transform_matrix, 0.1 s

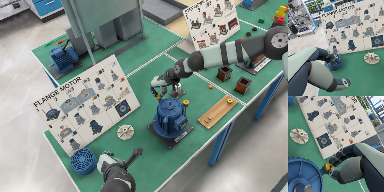R 631 -80 193, 0 1 -100, 92 39 1, 10, tips 10 30 103, 20 51 104, 5 54 105, -9 35 49. L 502 225 229, 22 -46 -86, -90 -43 0, 38, tips 13 -14 104, 20 -65 106, 5 -65 106, -8 -34 56. Base. Camera 180 297 902, 53 -35 -77, -64 -76 -10
right matrix: -0.392 0.920 0.003 0.631 0.920 0.392 0.007 -0.080 0.005 0.005 -1.000 0.193; gripper: 0.010; thumb: 0.010 0.030 0.103; index: 0.020 0.051 0.104; middle: 0.005 0.054 0.105; ring: -0.009 0.035 0.049
left matrix: 0.372 -0.901 0.222 0.502 -0.776 -0.433 -0.459 0.225 0.510 -0.001 -0.860 0.229; gripper: 0.038; thumb: 0.013 -0.014 0.104; index: 0.020 -0.065 0.106; middle: 0.005 -0.065 0.106; ring: -0.008 -0.034 0.056
base: 0.000 0.000 0.000

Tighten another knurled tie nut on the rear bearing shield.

right matrix: 0.103 0.995 0.009 0.631 0.995 -0.103 -0.004 -0.080 -0.003 0.009 -1.000 0.190; gripper: 0.000; thumb: 0.015 0.043 0.098; index: 0.019 0.047 0.103; middle: 0.005 0.046 0.102
left matrix: 0.372 -0.901 0.221 0.502 -0.776 -0.433 -0.458 0.226 0.509 -0.001 -0.861 0.229
